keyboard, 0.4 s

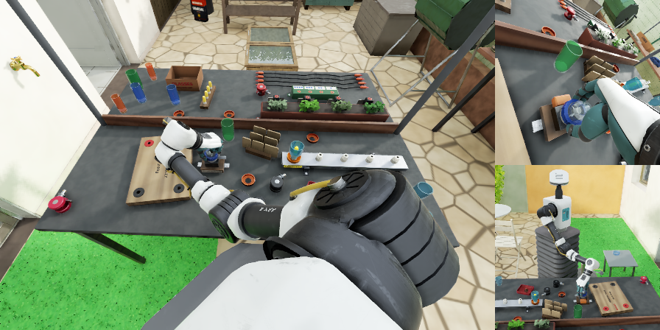R -145 649 523, 0 100 0, 72 0 70, 46, tips 13 16 124, 24 76 125, 7 77 125, -10 43 56, -22 42 51. Base. Head -43 54. Camera 1530, 0 81 58, 100 0 0

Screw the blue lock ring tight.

> e13 x15 thumb 1 1 0
